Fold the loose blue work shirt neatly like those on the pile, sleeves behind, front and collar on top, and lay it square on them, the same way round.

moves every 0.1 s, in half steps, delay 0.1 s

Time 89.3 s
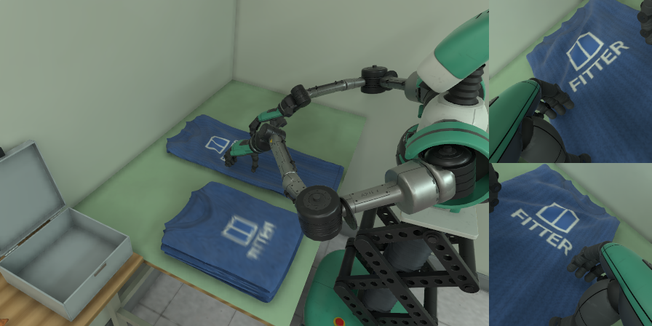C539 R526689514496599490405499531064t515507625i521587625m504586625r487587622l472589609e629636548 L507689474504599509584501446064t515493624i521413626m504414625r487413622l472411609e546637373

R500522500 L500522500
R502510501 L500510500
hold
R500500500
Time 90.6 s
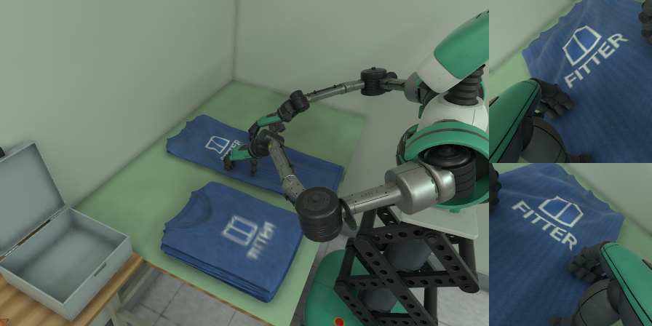C539 R526694514496599490405499531064t515507625i521587625m504586625r487587622l472589609e629637548 L506694474504599509584502447064t515493624i521413626m504414625r487413622l472411609e546639373

R500508500 L502508501
R500508500 L502508501
R501508498 L500508500
R501508498 L500508500501500498500
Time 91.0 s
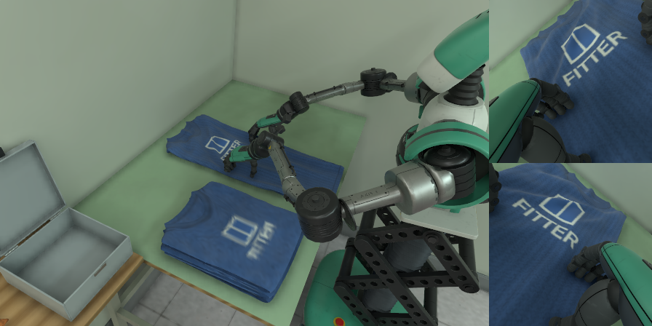C539 R526695514496599490405499531064t515507625i521587625m504586625r487587622l472589609e628638548 L506695474504599509585502447064t515493624i521413626m504414625r487413622l472411609e546639374

R502510501 L500510500
R502510501 Lm500499501
R500512500 Lt501500501
R500512500
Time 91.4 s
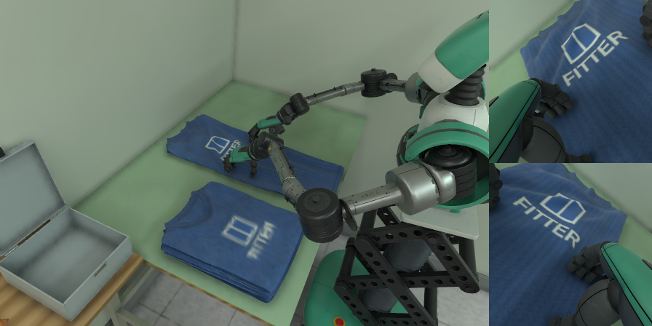C539 R526696514495599490405498531065t515507625i521587625m504587625r487587622l472589609e629639547 L506695474504599510585502447065t514493624i521414626m504414625r487413622l472411609e546640374

hold
Rm501500500 L502510501m500498501
Lm500500501r500501500
Rt499501499 Lt501496500i500502500m500501500r500506500l500506500
Lt501491500i500505500m500503500
Rm500500501 Lt501490500i500506500
Lm500503500r500503500l500502499
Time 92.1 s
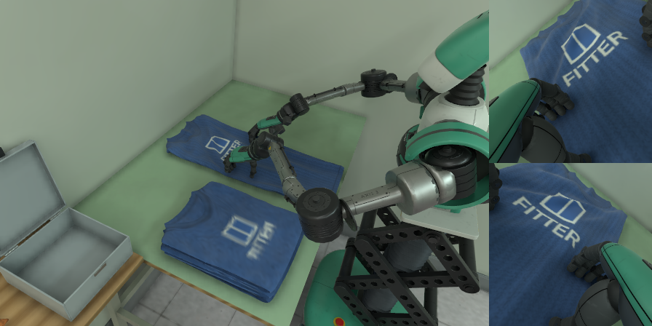C539 R526697514495599491405498531065t515507624i521587625m504587625r487587622l472589609e629639547 L506695474504599510585502447062t515492625i521415626m504415625r487417622l472416610e546640374

Lt500495499m500504500r500504500l500503500
Lm500504500r500505500l500504500
Rm500500501 Li500502500m500504501r500505500l500504500
Rt500505501i500497500m500498501r500498500l500498500 Lt500496500i500503500m500504501r500504500
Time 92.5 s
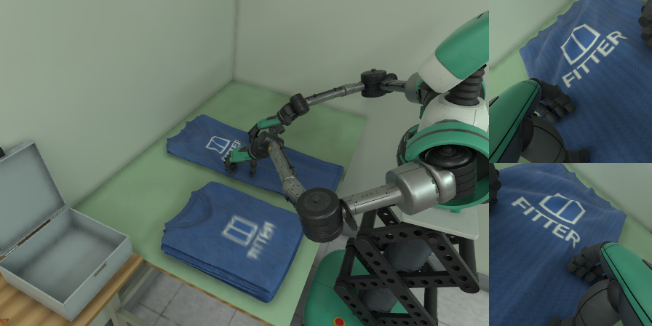C539 R526697514495599491405498531065t515507624i521587625m504587625r487587622l472589609e629639547 L506695474504599510584502446054t515487624i521419626m504417625r487421622l472420609e546640374

Rt500508501i500495500m500495501r500495500l500495500 Lt501487499i500508499m500507500r500504500l500503500
R500512500i500495500 Lt502475496i500513498m500510499
Rt500505500i500495500m500495500r500495500l500496500 L501512498t502469492i500516497m500512498r500504500l500503500
R502512501t500504500i500495500m500495500r500495500l500496500 Lt502474492i500515497m500512498r500506500l500506500
